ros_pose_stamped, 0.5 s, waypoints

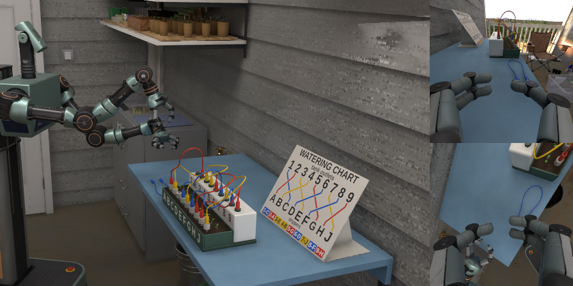R 717 -94 272, 39 8 -92, -50 -82 -28, 23, tips 0 -21 130, 12 19 131, -12 19 131. L 682 83 115, 46 -87 -20, -89 -46 -1, 28, tips 0 23 130, 12 -22 130, -12 -22 131. Base. Camera 1216 -2250 842, -13 95 -28, 99 14 2
right_pose: {position: {x: 0.7171, y: -0.0937, z: 0.2718}, orientation: {x: -0.936, y: 0.286, z: -0.180, w: 0.096}}
right_gripper: {position: 0.0232}
right_thumb: {thumb_x: 0.0000, thumb_y: -0.0209, thumb_z: 0.1296}
right_index: {index_x: 0.0115, index_y: 0.0193, index_z: 0.1306}
right_middle: {middle_x: -0.0115, middle_y: 0.0195, middle_z: 0.1306}
left_pose: {position: {x: 0.6816, y: 0.0832, z: 0.1150}, orientation: {x: 0.661, y: -0.404, z: 0.544, w: 0.324}}
left_gripper: {position: 0.0280}
left_thumb: {thumb_x: 0.0000, thumb_y: 0.0230, thumb_z: 0.1297}
left_index: {index_x: 0.0115, index_y: -0.0222, index_z: 0.1303}
left_middle: {middle_x: -0.0115, middle_y: -0.0221, middle_z: 0.1305}
base: {forward: 0.0000, left: 0.0000, turn_left: 0.000}

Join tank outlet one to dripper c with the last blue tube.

right_pose: {position: {x: 0.6611, y: -0.0872, z: 0.0847}, orientation: {x: -0.903, y: 0.428, z: -0.025, w: 0.019}}
right_gripper: {position: 0.0237}
right_index: {index_x: 0.0115, index_y: 0.0192, index_z: 0.1306}
right_middle: {middle_x: -0.0115, middle_y: 0.0199, middle_z: 0.1306}
left_pose: {position: {x: 0.6850, y: 0.0745, z: 0.1101}, orientation: {x: 0.649, y: -0.388, z: 0.561, w: 0.337}}
left_thumb: {thumb_x: 0.0000, thumb_y: 0.0226, thumb_z: 0.1297}
left_index: {index_x: 0.0115, index_y: -0.0224, index_z: 0.1304}
left_middle: {middle_x: -0.0115, middle_y: -0.0217, middle_z: 0.1311}
base: {forward: -0.0001, left: -0.0001, turn_left: 0.000}
